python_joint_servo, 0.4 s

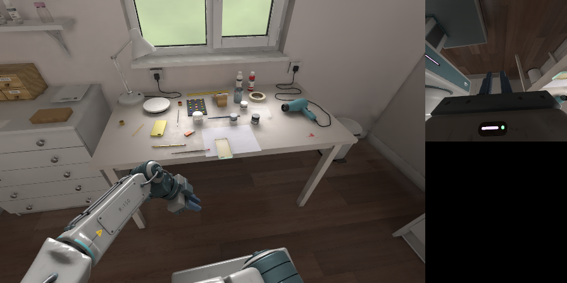R joints -101 66 -85 128 38 63 83, 347 122 817, -3 -56 -83, 100 -5 0, 17. Torso joints 403. Base. Head -11 42. Camera 5 134 1421, 72 -14 -67, -20 -98 0
arm.servo_j([-1.754, 1.157, -1.478, 2.241, 0.666, 1.102, 1.445])
arm.gripper.move(0.017)
torso.move(0.403)
base.move(0.000, 0.000, 0.000)
head.move(-0.197, 0.740)

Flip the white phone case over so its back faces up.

arm.servo_j([-1.739, 1.138, -1.501, 2.303, 0.744, 0.942, 1.408])
arm.gripper.move(0.031)
